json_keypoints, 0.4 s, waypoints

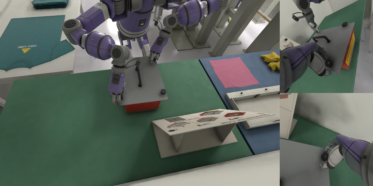R 556 -368 127, -1 0 -100, 77 -64 0, 43, tips 15 18 124, 24 75 125, 6 76 126, -10 40 66. L 381 -76 128, 1 -1 -100, -53 85 -1, 42, tips 15 -18 124, 23 -76 125, 6 -75 125, -10 -40 66. Base. Camera 921 -440 731, -48 24 -84, 42 91 2
{"right": {"points": [557.1, -367.3, 246.9, 532.3, -347.7, 127.0, 580.6, -387.6, 126.8], "thumb": [15.4, 17.8, 124.2], "index": [23.7, 75.2, 125.5], "middle": [6.4, 75.8, 125.6], "ring": [-9.8, 40.0, 66.0]}, "left": {"points": [380.0, -75.1, 247.9, 364.6, -49.4, 127.6, 397.7, -102.2, 128.3], "thumb": [14.7, -18.1, 124.1], "index": [23.3, -75.6, 125.5], "middle": [6.4, -75.3, 125.0], "ring": [-10.0, -40.0, 65.7]}, "base": [0.0, 0.0, 0.000]}

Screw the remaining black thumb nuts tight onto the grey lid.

{"right": {"points": [557.3, -388.7, 315.0, 530.4, -372.6, 195.0, 583.3, -405.7, 194.9], "thumb": [15.3, 18.1, 124.2], "index": [24.1, 75.4, 125.9], "middle": [6.1, 76.1, 125.6], "ring": [-9.9, 40.0, 66.1]}, "left": {"points": [380.2, -54.9, 316.5, 362.5, -30.9, 196.1, 400.3, -80.4, 196.8], "thumb": [14.6, -17.6, 124.1], "index": [23.4, -75.5, 125.5], "middle": [5.9, -75.7, 125.1], "ring": [-9.9, -40.7, 65.0]}}
